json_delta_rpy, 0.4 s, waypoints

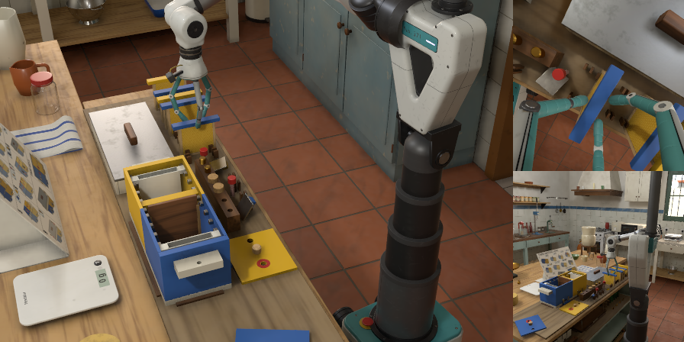R 373 -547 117, 1 -1 -100, -14 -99 1, 38, tips 0 -26 200, 22 13 199, -22 13 199. Base. Camera 1084 1137 1212, -39 -72 -57, -87 48 -2

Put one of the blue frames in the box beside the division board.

{"arm": {"position": {"x": -0.2, "y": 0.4, "z": -0.6}, "grip": 0.17, "thumb": {"thumb_x": 0.0, "thumb_y": 4.0, "thumb_z": 0.0}, "index": {"index_x": -3.0, "index_y": -2.0, "index_z": 1.0}, "middle": {"middle_x": 4.0, "middle_y": -2.0, "middle_z": 1.0}}, "base": {"forward": 0.1, "left": 0.1, "turn_left": 0.0}}
